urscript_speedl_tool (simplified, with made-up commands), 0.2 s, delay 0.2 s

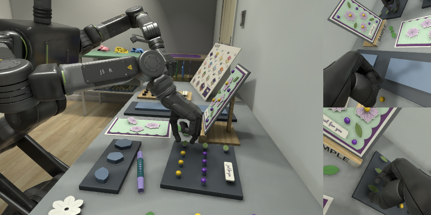R 74 288 581, 0 100 0, 98 0 -19, 12, tips 15 28 124, 15 66 126, 6 43 74, -10 40 66, -22 39 60. L 10 212 959, 0 100 -1, -63 0 78, 0, tips 21 -44 80, 18 -46 124, 7 -44 75, -10 -40 66, -22 -39 60. Base. Camera 325, 1 32 95, 100 -3 0

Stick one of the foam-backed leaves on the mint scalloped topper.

right: speedl(in_tool([0.000, 0.000, 0.008, 0.00, 0.00, 0.00]), a=5)
right: rq_move(223)
right: set_thumb([0.000, 0.000, 0.000])
right: set_index([0.000, 0.000, 0.000])
right: set_middle([0.000, 0.000, 0.000])
right: set_ring([0.000, 0.000, 0.000])
right: set_little([0.000, 0.000, 0.000])
left: speedl(in_tool([0.000, 0.000, 0.000, 0.00, 0.00, 0.00]), a=5)
left: rq_move(255)
left: set_thumb([0.000, 0.000, 0.000])
left: set_index([0.000, 0.000, 0.000])
left: set_middle([0.000, 0.000, 0.000])
left: set_ring([0.000, 0.000, 0.000])
left: set_little([0.000, 0.000, 0.000])
set_base([0.000, 0.000, 0.00])
